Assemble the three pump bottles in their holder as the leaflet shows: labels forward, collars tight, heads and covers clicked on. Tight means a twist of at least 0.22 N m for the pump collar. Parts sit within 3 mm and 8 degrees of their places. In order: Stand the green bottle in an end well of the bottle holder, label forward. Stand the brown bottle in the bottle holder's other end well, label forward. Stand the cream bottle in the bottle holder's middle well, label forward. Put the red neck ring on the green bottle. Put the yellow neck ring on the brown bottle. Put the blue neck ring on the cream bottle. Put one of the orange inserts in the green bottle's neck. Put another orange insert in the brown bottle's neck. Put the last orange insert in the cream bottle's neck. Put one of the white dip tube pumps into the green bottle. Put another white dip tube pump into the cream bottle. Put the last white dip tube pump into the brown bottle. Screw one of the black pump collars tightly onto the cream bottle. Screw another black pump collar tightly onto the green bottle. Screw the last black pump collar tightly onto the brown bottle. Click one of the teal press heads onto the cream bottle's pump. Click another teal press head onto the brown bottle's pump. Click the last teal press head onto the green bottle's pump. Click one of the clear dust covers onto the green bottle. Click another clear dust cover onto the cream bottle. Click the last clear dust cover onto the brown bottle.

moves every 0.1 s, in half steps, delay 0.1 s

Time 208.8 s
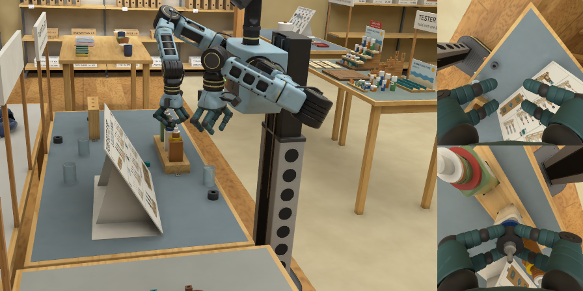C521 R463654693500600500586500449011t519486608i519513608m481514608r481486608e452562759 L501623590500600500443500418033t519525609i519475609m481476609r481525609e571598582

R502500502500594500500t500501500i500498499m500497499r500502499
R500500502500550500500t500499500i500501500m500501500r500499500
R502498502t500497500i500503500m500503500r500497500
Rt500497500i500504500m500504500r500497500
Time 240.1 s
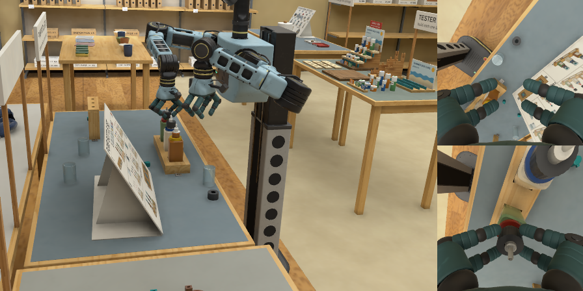C521 R456653718499600500435500424023t519481609i519520609m481519609r481481609e438583791 L493623626500600500443500418033t519525609i519475609m481476609r481525609e562598619

R500500502500364500500t500505500i500495500m500495500r500505500
R500500502500404500500
R500500502500450500500t500505500i500495500m500495500r500505500
Rt500500499i500499500m500499500r500501500
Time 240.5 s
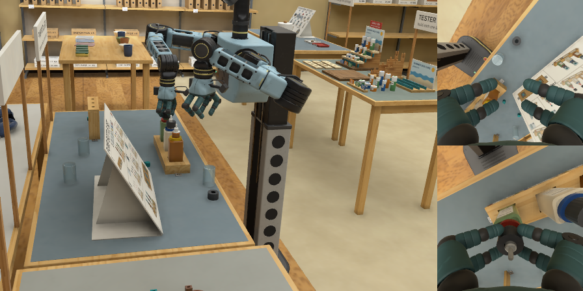C521 R456653718500600500492500400015t519485610i519516610m481516609r481484609e437584791 L493623626500600500443500418033t519525609i519475609m481476609r481525609e562598618

Rt500502498i500495497m500496497r500504497
Rt500505496i500491494m500492494r500509494
Rt500507495i500489492m500489492r500511492
R502498504m500491494
Rt500507497i500490494m500491495r500510494
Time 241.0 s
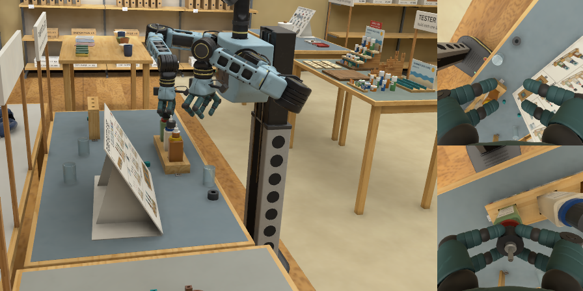C521 R456653718500600500493500400011t519486608i519514608m481514607r481486608e437584791 L493623626500600500443500418033t519525609i519475609m481476609r481525609e562598619

hold
hold
R502500502500546500500t500506496m500491494
R502500502500594500500e500494498
R502500502500628500500
